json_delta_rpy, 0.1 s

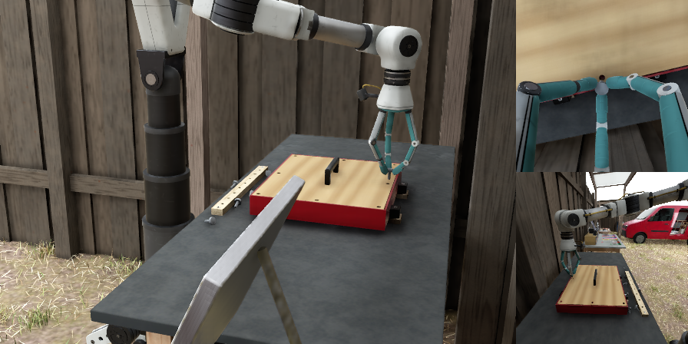R 698 -176 96, -1 0 -100, 67 74 0, 13, tips 0 -13 199, 11 6 199, -11 6 199. Base. Camera 890 -1595 521, -33 90 -30, 94 35 0

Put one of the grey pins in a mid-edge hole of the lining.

{"arm": {"position": {"x": -0.4, "y": 0.0, "z": -2.6}, "grip": 0.00}}
